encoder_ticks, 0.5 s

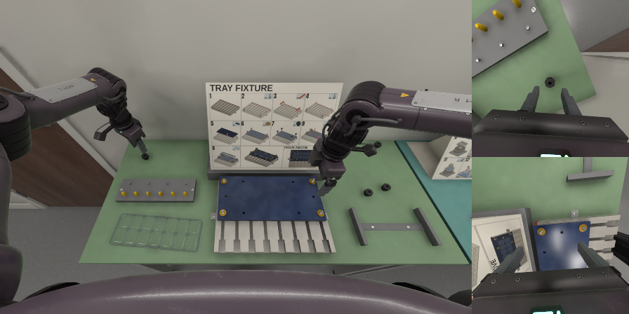R joints 108 54 -123 111 -69 4 55, 441 -256 137, 0 0 -100, -100 0 0, 110. L joints 91 33 -124 48 -65 23 76, 607 381 78, -1 0 -100, 55 84 -1, 44. Torso joints 821. Base. Head 0 54. Camera 131 0 672, 58 0 -81, 0 -100 0
3278,2658,653,3308,1258,2090,2673,110,3083,2428,637,2590,1311,2306,2910,44,821,0,0,2048,2048,2662

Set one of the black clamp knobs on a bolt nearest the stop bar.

3278,2658,653,3308,1258,2090,2673,110,3042,2413,648,2554,1334,2299,2937,44,821,0,0,2048,2048,2662
